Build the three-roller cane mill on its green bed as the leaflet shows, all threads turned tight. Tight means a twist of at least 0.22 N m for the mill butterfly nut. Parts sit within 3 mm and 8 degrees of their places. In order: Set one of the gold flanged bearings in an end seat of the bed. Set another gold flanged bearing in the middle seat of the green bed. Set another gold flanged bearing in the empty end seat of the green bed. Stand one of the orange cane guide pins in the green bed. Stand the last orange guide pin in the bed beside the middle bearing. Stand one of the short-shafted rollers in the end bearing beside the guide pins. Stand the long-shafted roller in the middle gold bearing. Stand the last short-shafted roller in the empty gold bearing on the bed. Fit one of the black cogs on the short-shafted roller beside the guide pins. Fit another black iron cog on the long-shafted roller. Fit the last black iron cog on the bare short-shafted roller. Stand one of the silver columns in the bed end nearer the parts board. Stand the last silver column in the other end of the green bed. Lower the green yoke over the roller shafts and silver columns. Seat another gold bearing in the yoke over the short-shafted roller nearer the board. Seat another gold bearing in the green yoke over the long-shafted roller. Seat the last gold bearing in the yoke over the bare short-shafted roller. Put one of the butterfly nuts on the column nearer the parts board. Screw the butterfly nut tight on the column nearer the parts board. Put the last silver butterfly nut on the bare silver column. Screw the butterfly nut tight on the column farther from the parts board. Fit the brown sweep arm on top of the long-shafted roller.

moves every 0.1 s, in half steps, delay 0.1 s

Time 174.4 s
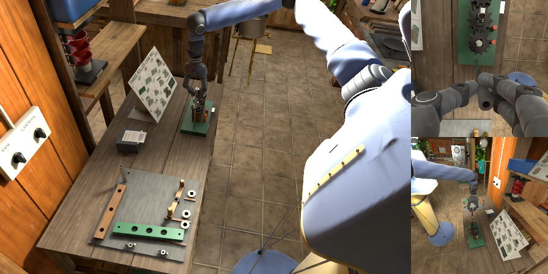C547 R501709520506600497598494483001t500487676i515507677m485513678e598593545

R499502498498500497500
R499502498498500497500
R499502498
R500504500499500498500
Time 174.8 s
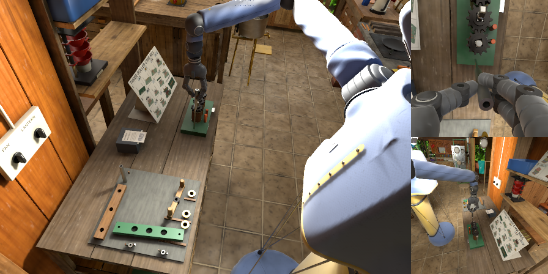C547 R501711520508600496598492484001t500487676i515507677m485513678e596594544

R500502500496500498500
hold
R502496496500500500500
hold
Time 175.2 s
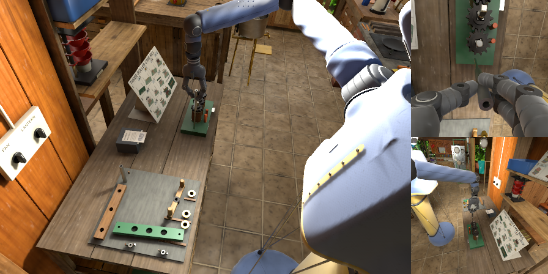C547 R500712520509599494598490484001t500487676i515507677m485513678e595594544

hold
R502516499
R502538499e487518499
R503558498e484524499
